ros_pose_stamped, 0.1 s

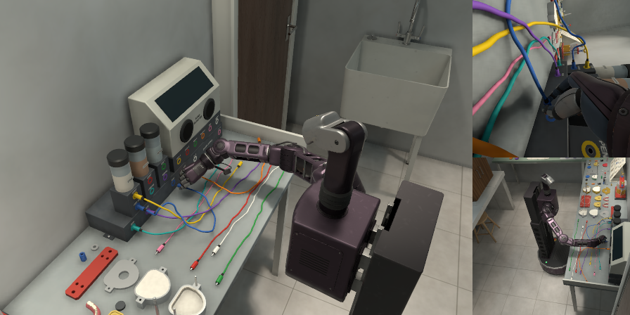R 634 -182 39, 62 20 -76, -9 98 18, 2, tips 13 29 104, 13 50 106, 6 38 52, -9 36 47, -18 35 43. Base. Camera -82 630 1012, 41 -67 -62, -85 -52 0
pose: {position: {x: 0.6342, y: -0.1819, z: 0.0392}, orientation: {x: -0.014, y: 0.937, z: 0.099, w: 0.334}}
gripper: {position: 0.0025}
thumb: {thumb_x: 0.0130, thumb_y: 0.0292, thumb_z: 0.1043}
index: {index_x: 0.0129, index_y: 0.0504, index_z: 0.1058}
middle: {middle_x: 0.0058, middle_y: 0.0383, middle_z: 0.0522}
ring: {ring_x: -0.0088, ring_y: 0.0357, ring_z: 0.0466}
little: {little_x: -0.0183, little_y: 0.0352, little_z: 0.0427}
base: {forward: 0.0000, left: 0.0000, turn_left: 0.000}

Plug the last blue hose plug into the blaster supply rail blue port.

pose: {position: {x: 0.6361, y: -0.1823, z: 0.0393}, orientation: {x: -0.012, y: 0.937, z: 0.098, w: 0.335}}
gripper: {position: 0.0000}
thumb: {thumb_x: 0.0145, thumb_y: 0.0433, thumb_z: 0.0994}
index: {index_x: 0.0154, index_y: 0.0344, index_z: 0.0998}
middle: {middle_x: 0.0058, middle_y: 0.0377, middle_z: 0.0526}
ring: {ring_x: -0.0085, ring_y: 0.0355, ring_z: 0.0467}
little: {little_x: -0.0177, little_y: 0.0344, little_z: 0.0435}
base: {forward: 0.0000, left: 0.0001, turn_left: 0.000}
